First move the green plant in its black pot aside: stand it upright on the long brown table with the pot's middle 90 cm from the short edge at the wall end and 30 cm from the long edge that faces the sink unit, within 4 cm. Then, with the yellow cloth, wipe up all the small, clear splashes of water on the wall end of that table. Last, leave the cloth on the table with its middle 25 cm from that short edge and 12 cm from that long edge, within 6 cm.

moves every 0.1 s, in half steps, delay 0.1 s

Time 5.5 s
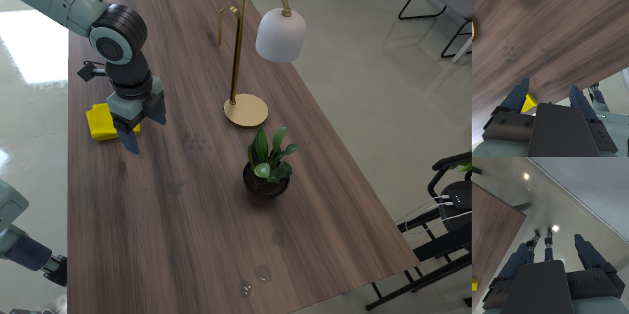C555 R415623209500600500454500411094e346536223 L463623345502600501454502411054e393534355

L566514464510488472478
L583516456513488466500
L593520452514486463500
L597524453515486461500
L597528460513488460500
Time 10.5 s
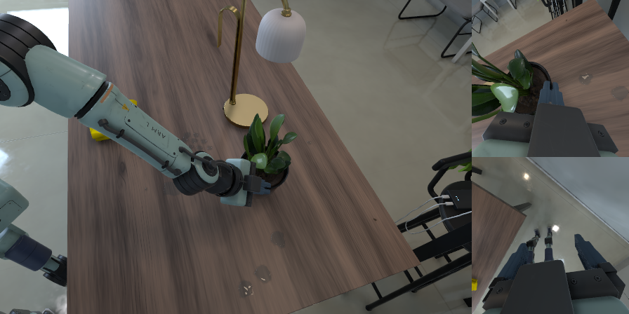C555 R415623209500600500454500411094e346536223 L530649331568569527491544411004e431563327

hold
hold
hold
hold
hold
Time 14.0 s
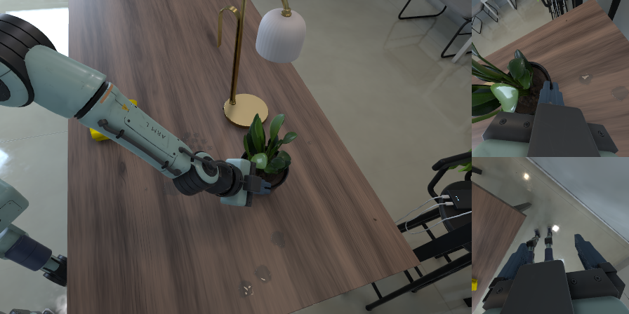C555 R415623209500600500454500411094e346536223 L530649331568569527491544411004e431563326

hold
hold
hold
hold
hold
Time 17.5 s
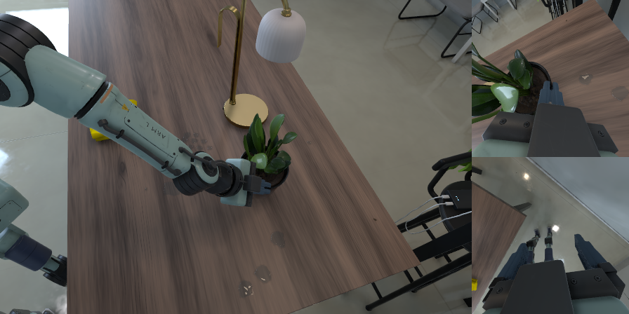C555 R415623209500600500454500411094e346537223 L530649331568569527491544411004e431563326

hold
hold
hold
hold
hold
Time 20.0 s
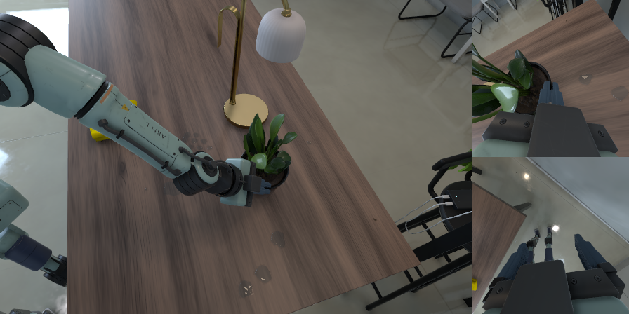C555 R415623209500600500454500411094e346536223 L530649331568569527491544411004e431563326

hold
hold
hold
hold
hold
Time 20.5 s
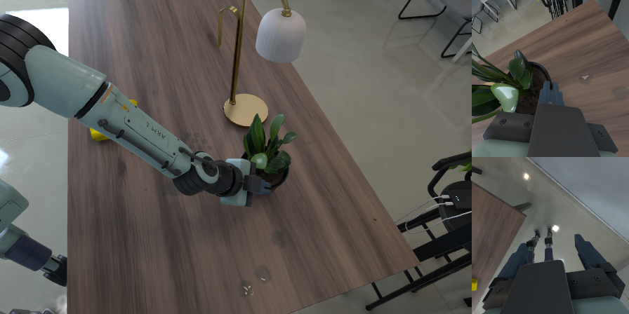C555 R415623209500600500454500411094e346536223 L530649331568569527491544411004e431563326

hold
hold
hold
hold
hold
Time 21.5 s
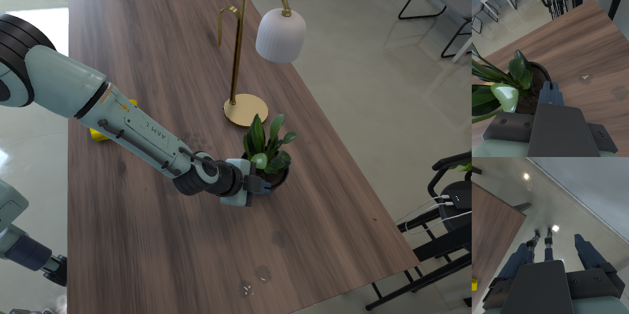C555 R415623209500600500454500411094e346536223 L530649331568569527491544411004e431563326

hold
hold
hold
hold
L472494514503496499500
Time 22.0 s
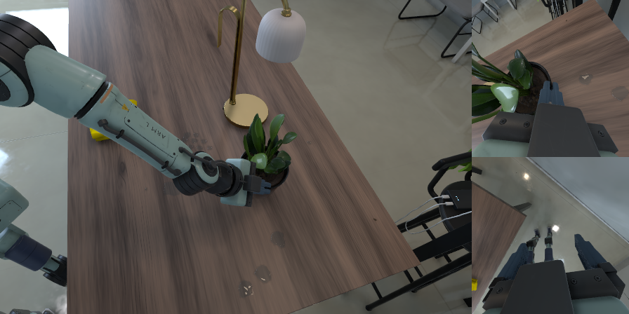C555 R415623209500600500454500411094e346537223 L530649331568569527491544411004e431563326

L442492527503490499500
L413490543503484499500
L402492549502482501500
L397494560502480501500
L398496567502478501500
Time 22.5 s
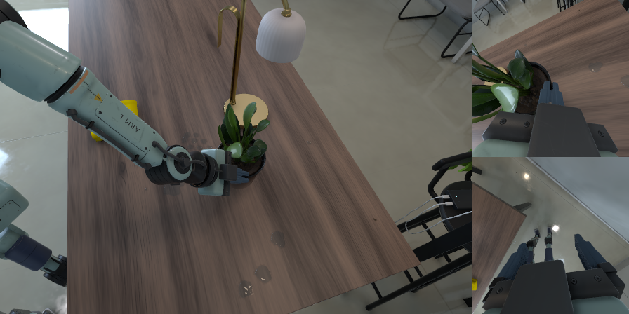C555 R414623209500600500454500411094e346537223 L512648340564569534501544410004e424553328

L404498574503478499500
L407498577503478499500
L413500584503476499500
L417498590502476501500
L423498595502476501500
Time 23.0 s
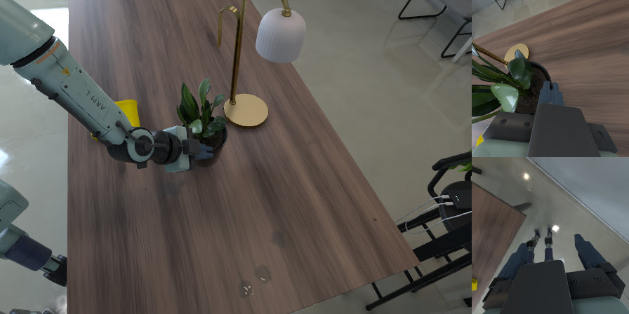C555 R414623209500600500454500411094e346537223 L492648356558568544516544412004e417546335

L429494597502478501500
L433492602502476501500
L437486603502476501500
L443486604502478501500
L447488606503478499500
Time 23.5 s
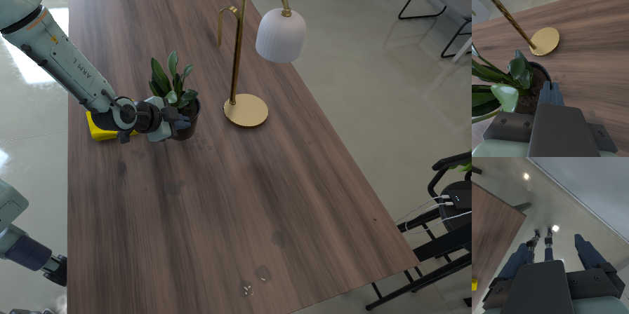C555 R415623209500600500454500411094e346537223 L476646379549569554532544416004e411542345

L450492609502478501500
L453496611504476502500
L458496610504478502500
L460498611504478502500
L462496612502478501500e508512517
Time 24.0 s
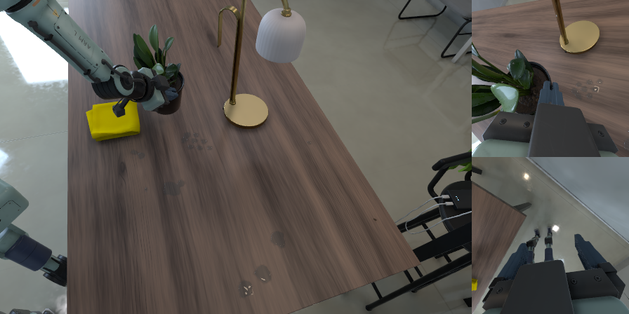C555 R415623209500600500454500411094e346536223 L465645407537569563548544424004e407541354

L462498612502478501500e515516515
L463496613503478499500e519520517
L463496613503478499500e522524520
L465498614502480501500e528528521
L464502611504480502500e532536523
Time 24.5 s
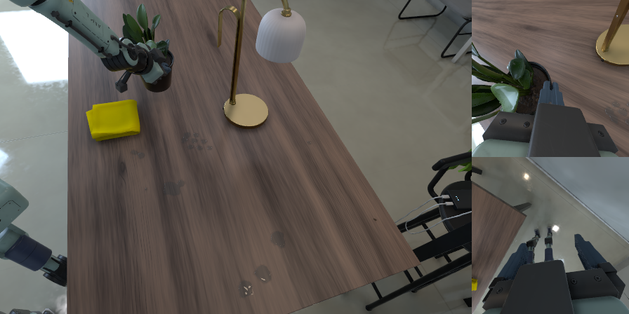C555 R415623209500600500454500411094e346536223 L456645434526569568560543433004e411546359

L465512609504480502500
L465522605504480502500
L468530593502482501500
L474534574502484501500
L484538546
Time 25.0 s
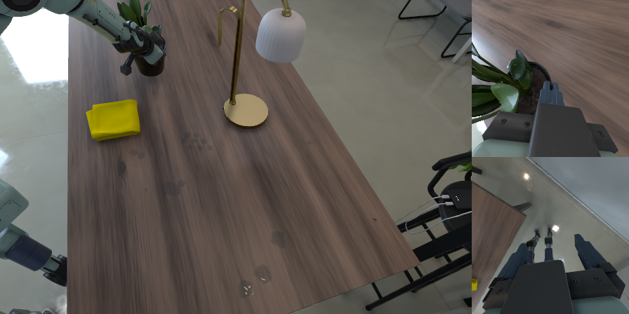C555 R414623210500600500454500411094e346537223 L449651457515568571570544443004e419558367

L493538521
L496534505
L496528498
hold
L501506498499500502528
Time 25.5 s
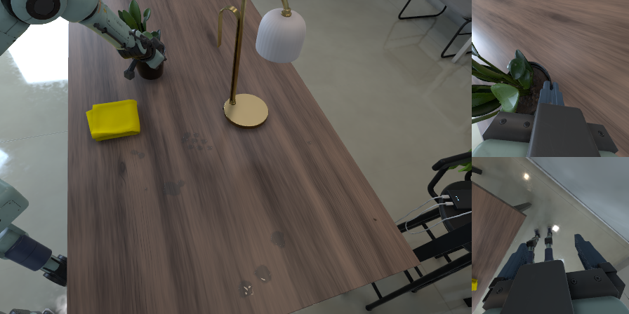C555 R414623209500600500454500411094e346537223 L448659460514568572571544444004e420562372

hold
hold
hold
hold
hold
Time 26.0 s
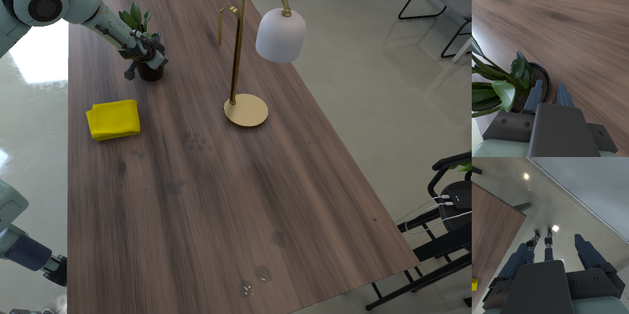C555 R414623209500600500454500411094e346537223 L448658460514568572570544444032e420563372

hold
hold
hold
L498504499
hold
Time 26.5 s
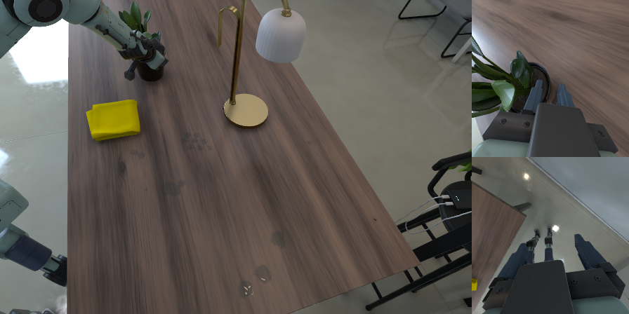C555 R414623209500600500454500411094e346537223 L448659460514568572570544444032e420563372

hold
hold
hold
hold
hold
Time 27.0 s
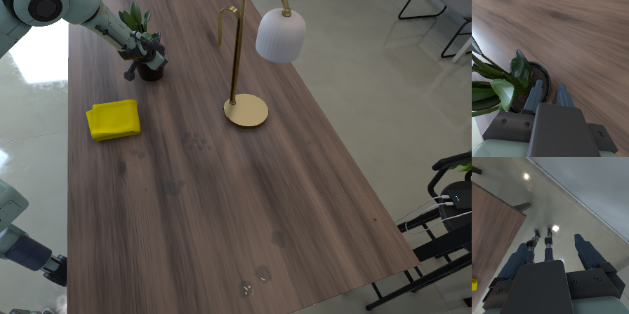C555 R414623209500600500454500411094e346537223 L448659460514568572570544444032e420563372

hold
hold
hold
hold
hold
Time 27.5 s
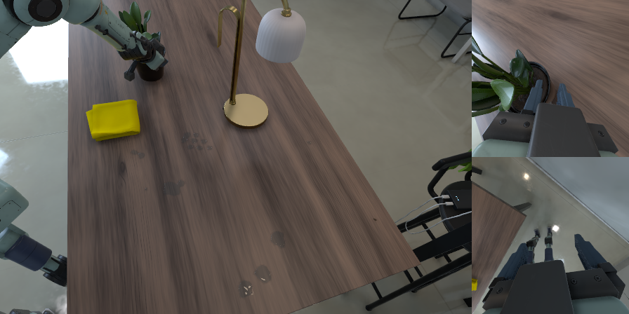C555 R414623209500600500454500411094e346537223 L448659460514569572570544444032e420563372

hold
hold
hold
hold
hold
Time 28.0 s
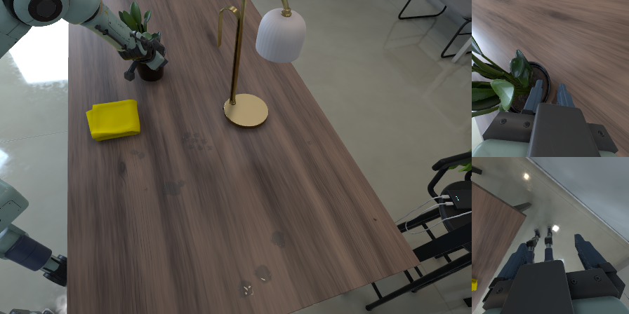C555 R414623209500600500454500411094e346537223 L448659460514569572570544444032e420563372

hold
hold
hold
hold
hold
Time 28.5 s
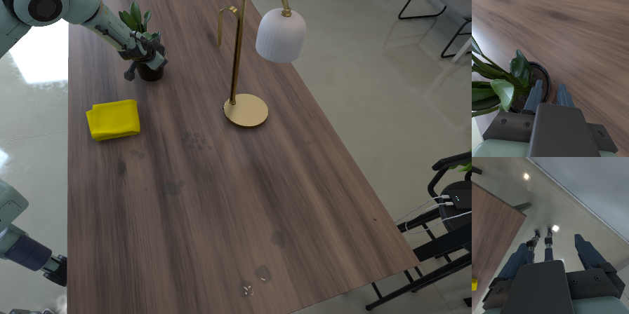C555 R414623209500600500454500411094e346537223 L448659460514569572570544444032e420563372

hold
hold
hold
hold
hold
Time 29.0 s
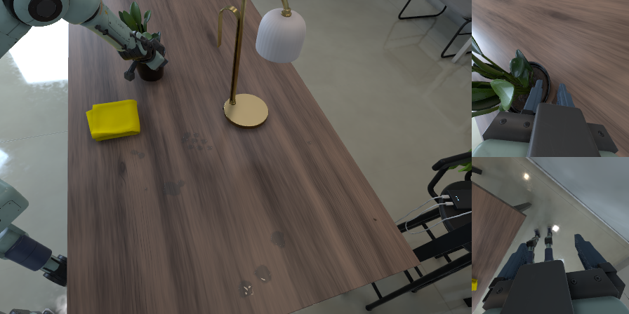C555 R414623209500600500454500411094e346537223 L448659460514569572570544444032e420563372

hold
hold
hold
hold
hold
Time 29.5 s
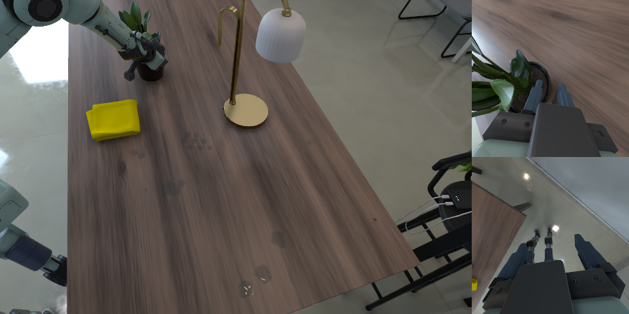C555 R414623209500600500454500411094e346537223 L448659460514569572570544444032e420563372

hold
hold
hold
hold
hold
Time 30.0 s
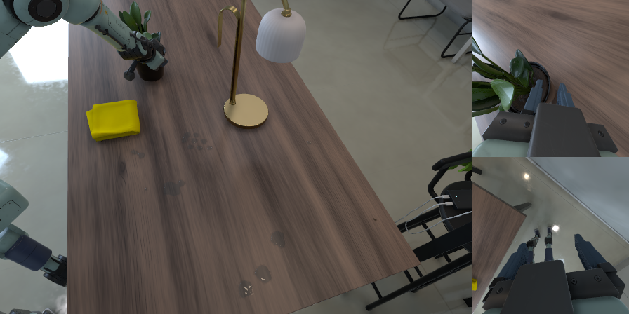C555 R414623209500600500454500411094e346537223 L448659460514569572570544444032e420563372

hold
hold
hold
hold
hold
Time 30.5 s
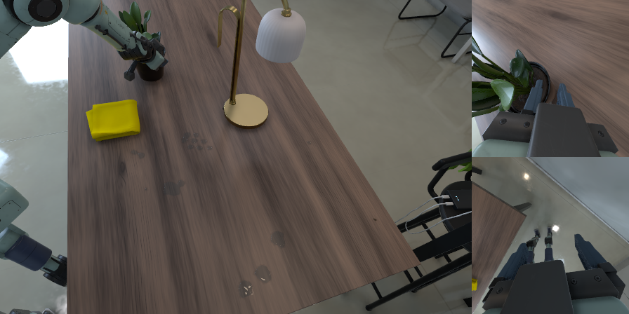C555 R414623209500600500454500411094e346537223 L448659460514569572570544444032e420563372

hold
hold
hold
hold
hold
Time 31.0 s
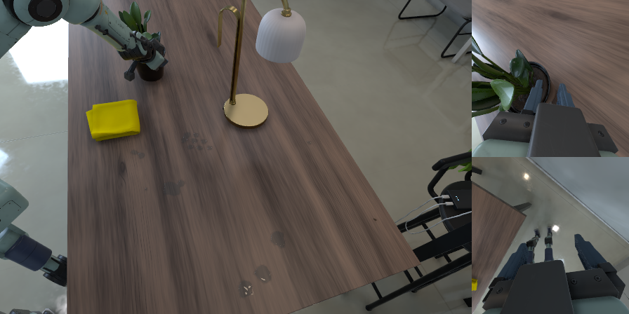C555 R414623209500600500454500411094e346537223 L448659460514569572570544444032e420563372

L495480481
L491462461500500500514
L484452443498500499500
L476458441496502500500
L469474442486508502500e457444479
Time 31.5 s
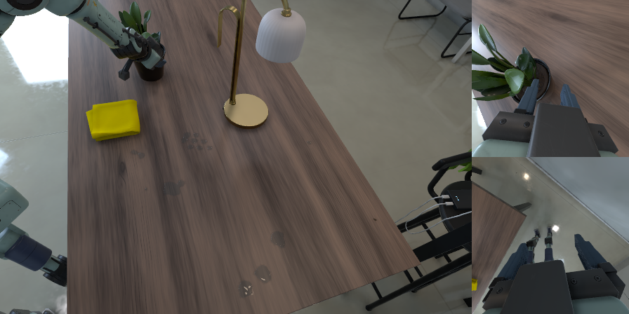C555 R414623209500600500454500411094e346537223 L445652451514569571570543443046e415553367

L461490445474514504500e452452490
L455506443465518504500
L447512442462518503500
L444516443462518503500
L443516442462518503500
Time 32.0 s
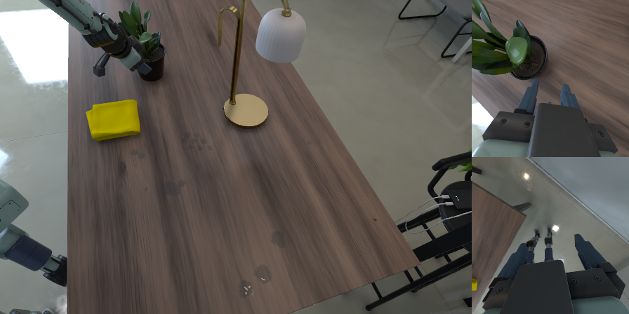C555 R414623209500600500454500411094e346537223 L434652438520585549561528426046e402543367

L445518441461520505500
L445518441462520503500
L445520445464520502500
L448520449471518496500
L457518455486514487500e469494517
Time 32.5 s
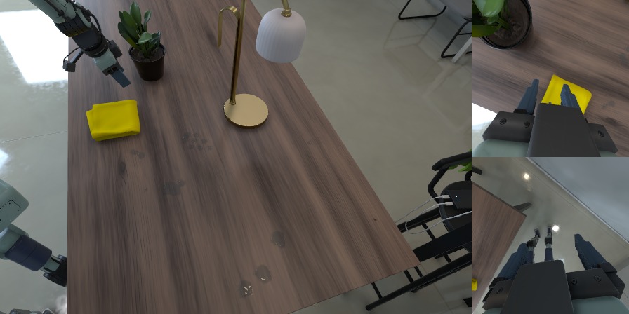C555 R414623209500600500454500411094e346536223 L422656424525595519547506412046e396541369

L466516463498510479500e465492515
L468514468507510475500
L468516468511510470500
L464518467515512465500
L463520466516512463500
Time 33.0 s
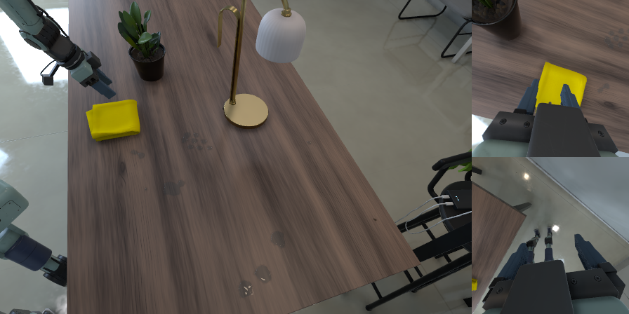C555 R414623209500600500454500411094e346537223 L414660416546587519540499409046e391541373

L461522465517512462500
L461522465515512461500
L461520465514512463500
L467516470512510468500
L476510474511508474500
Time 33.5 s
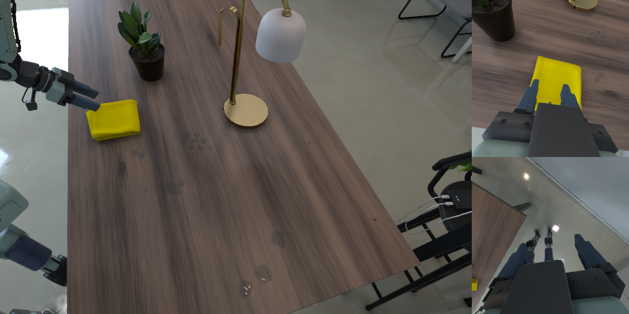C555 R414623209500600500454500411094e346537223 L405665408570567523532500405046e393557391

L488506484507504484500
hold
hold
hold
hold
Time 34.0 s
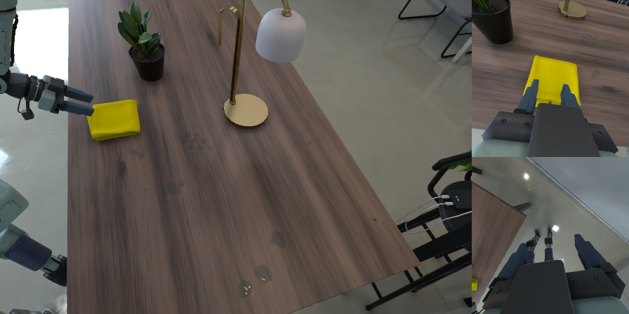C555 R414623209500600500454500411094e346537223 L403666406575561524530501405046e392563396

hold
hold
hold
hold
hold
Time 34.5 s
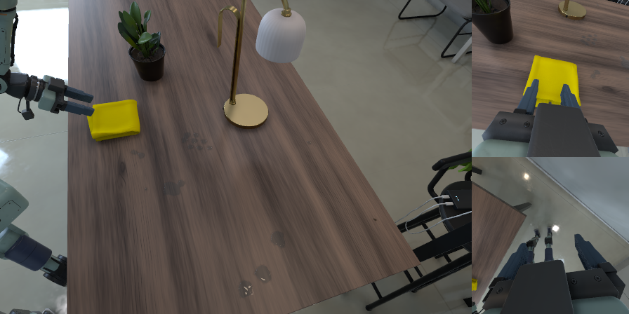C555 R414623209500600500454500411094e346537223 L403666406575561524530501405046e392563396

hold
hold
hold
hold
hold
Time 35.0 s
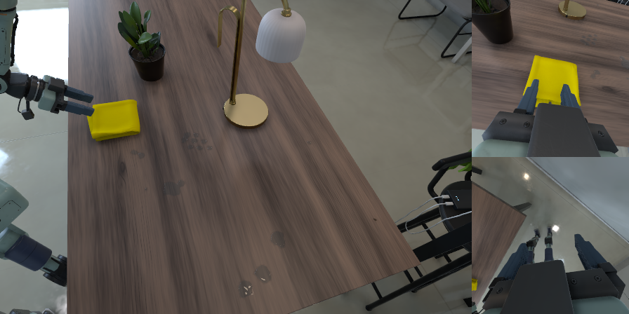C555 R414623209500600500454500411094e346537223 L403666406575561524530501405046e392563396

hold
hold
hold
hold
hold
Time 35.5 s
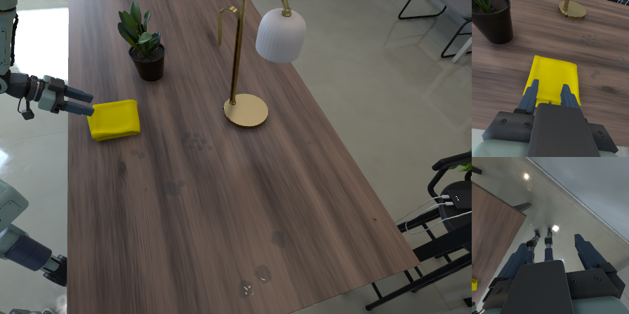C555 R414623209500600500454500411094e346537223 L403666406575561524530501405046e392563396

hold
hold
hold
hold
hold
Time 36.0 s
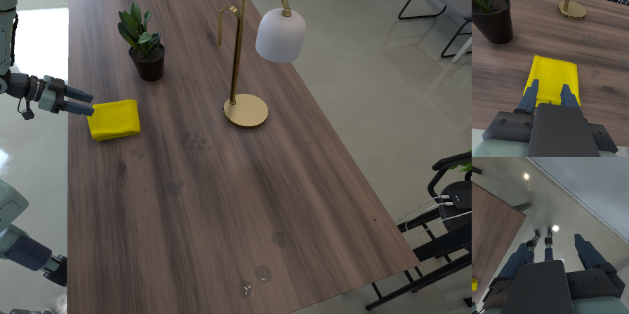C555 R414623209500600500454500411094e346537223 L403666406575561524530501405046e392563396

hold
hold
hold
hold
hold
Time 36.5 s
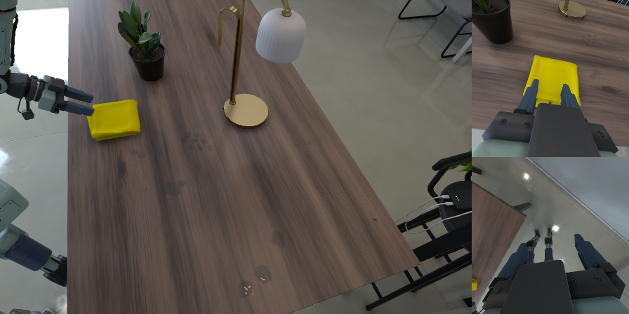C555 R414623209500600500454500411094e346537223 L403666406575561524530501405046e392563396

hold
hold
hold
hold
hold
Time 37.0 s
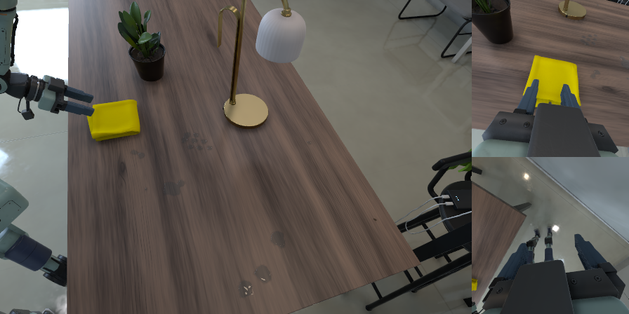C555 R414623209500600500454500411094e346537223 L403666406575561524530501405046e392563396

hold
hold
hold
hold
hold
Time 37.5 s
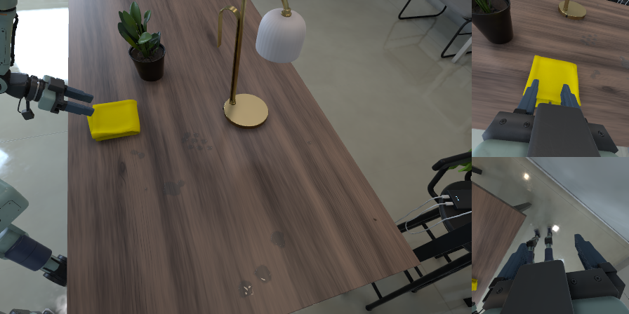C555 R414623209500600500454500411094e346537223 L403666406575561524530501405046e392563396

hold
hold
hold
hold
hold
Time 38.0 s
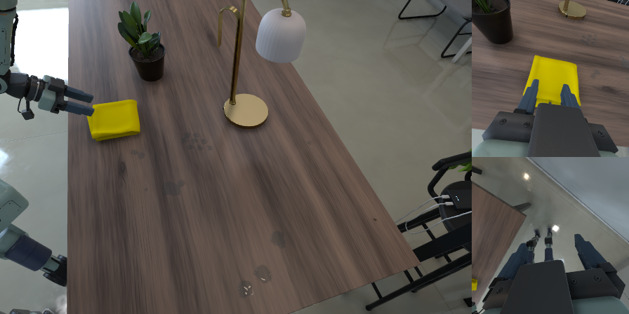C555 R414623209500600500454500411094e346537223 L403666406575561524530501405046e392563396

hold
hold
hold
hold
hold
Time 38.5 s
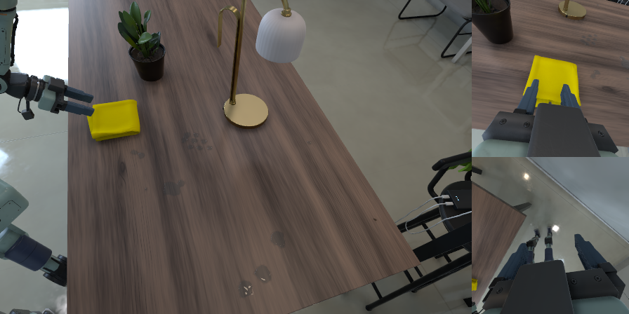C555 R414623209500600500454500411094e346537223 L403666406575561524530501405046e392563396

hold
hold
hold
hold
hold
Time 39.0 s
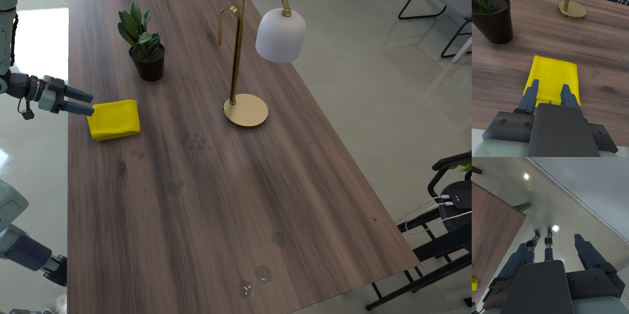C555 R414623209500600500454500411094e346537223 L403666406575561524530501405046e392563396

hold
hold
hold
hold
hold
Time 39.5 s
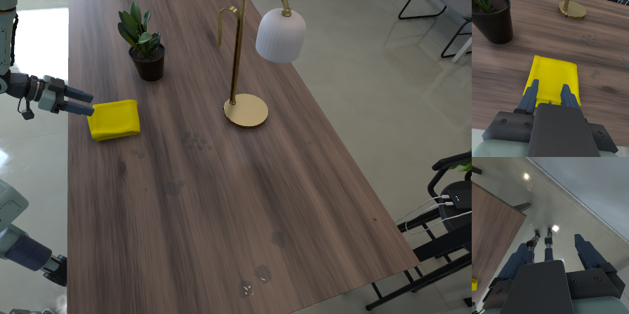C555 R414623209500600500454500411094e346537223 L403666406575561524530501405046e392563396

hold
hold
hold
hold
hold
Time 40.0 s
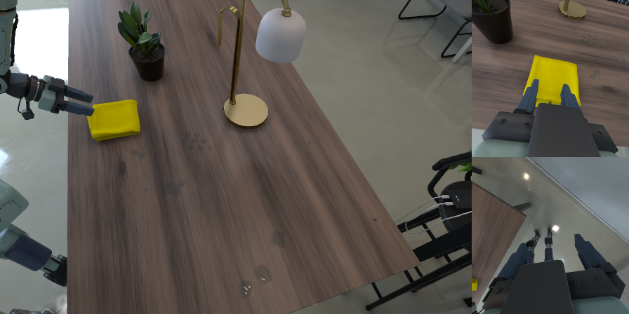C555 R414623209500600500454500411094e346537223 L403666406575561524530501405046e392563396

hold
hold
hold
hold
hold
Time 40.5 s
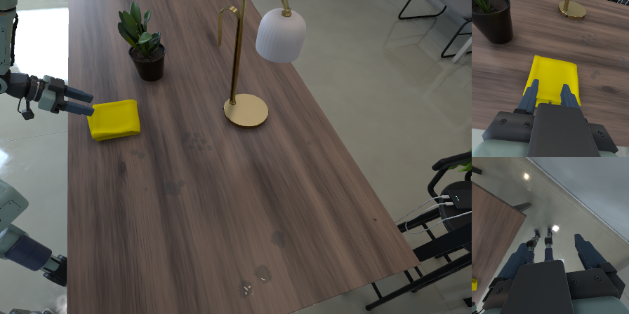C555 R414623209500600500454500411094e346537223 L403666406575561524530501405046e392563396

hold
hold
hold
hold
hold
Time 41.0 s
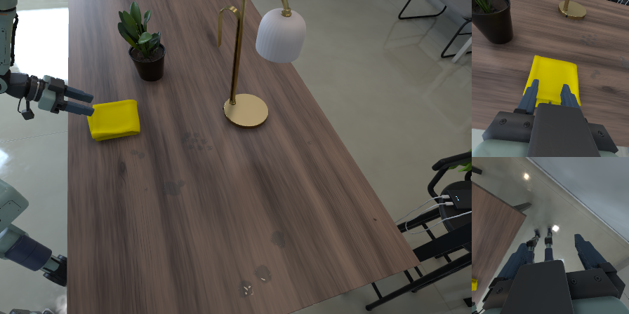C555 R414623209500600500454500411094e346537223 L403666406575561524530501405046e392563396

hold
hold
hold
hold
hold
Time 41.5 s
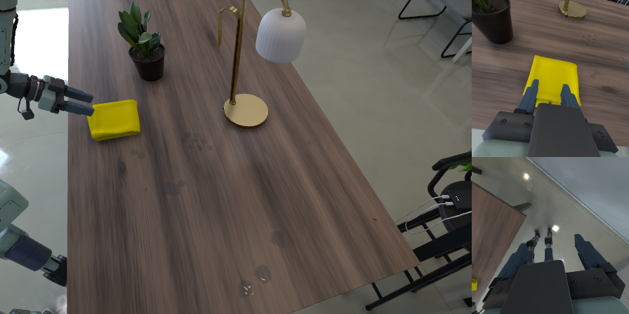C555 R414623209500600500454500411094e346537223 L403666406575561524530501405046e392563396

hold
hold
hold
hold
hold
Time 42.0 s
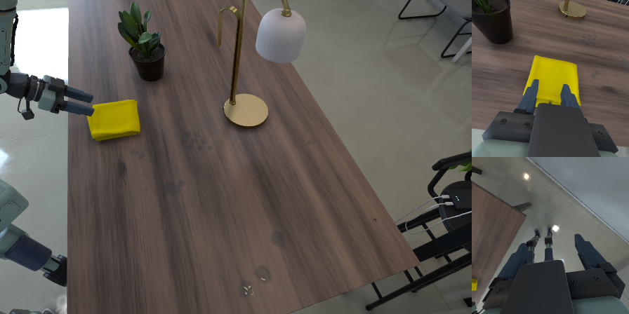C555 R414623209500600500454500411094e346537223 L403666406575561524530501405046e392563396

hold
hold
hold
hold
hold
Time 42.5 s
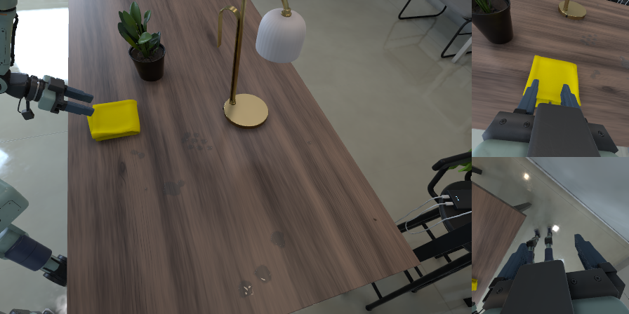C555 R414623209500600500454500411094e346537223 L403666406575561524530501405046e392563396

hold
hold
hold
hold
hold
